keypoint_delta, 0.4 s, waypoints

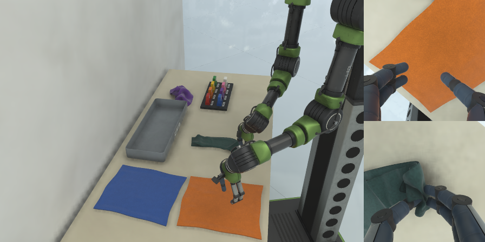R 256 1043 1293, -3 100 6, 39 7 -92, 3, tips 0 -12 146, 12 7 147, -12 8 147. L 144 963 936, 0 100 0, -51 0 86, 52, tips 0 35 145, 12 -34 147, -12 -34 147. Base. Camera 1080, -2 55 83, 100 4 0

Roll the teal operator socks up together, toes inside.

R484483540524502438520492447t500517492i500487494m500486494 L500500500502500497498500505t500501500i500499500m500501500 B500500500
